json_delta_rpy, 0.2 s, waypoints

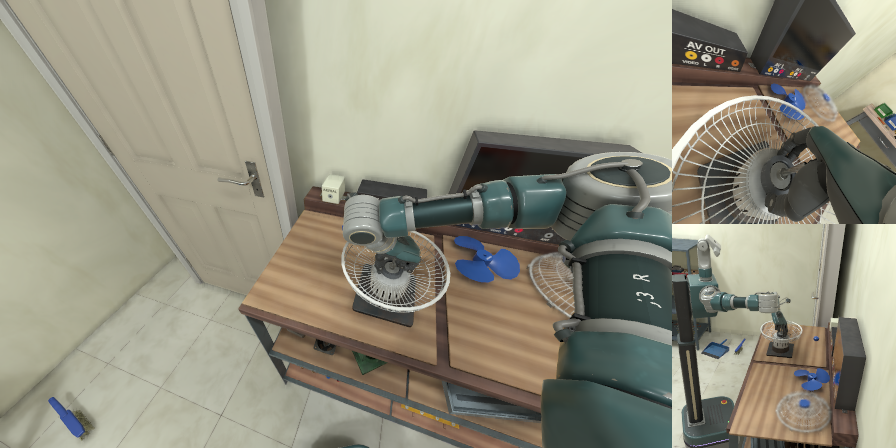R 463 -207 134, 1 0 -100, 15 -99 0, 49, tips 16 12 124, 24 76 125, 6 77 126, -10 43 56, -22 42 50. Base. Camera 137 -16 594, 74 -10 -67, -14 -99 0

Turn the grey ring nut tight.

{"arm": {"position": {"x": -0.5, "y": 1.0, "z": 0.4}, "rotation": {"roll": -0.2, "pitch": 0.1, "yaw": -0.2}, "grip": 0.53, "thumb": {"thumb_x": -0.2, "thumb_y": -1.1, "thumb_z": -0.1}, "index": {"index_x": -0.1, "index_y": 0.2, "index_z": -0.1}, "middle": {"middle_x": 0.0, "middle_y": 0.3, "middle_z": -0.3}, "ring": {"ring_x": -0.2, "ring_y": -0.7, "ring_z": 0.4}, "little": {"little_x": 0.3, "little_y": 0.0, "little_z": 0.0}}, "base": {"forward": -0.2, "left": 0.0, "turn_left": 0.0}}
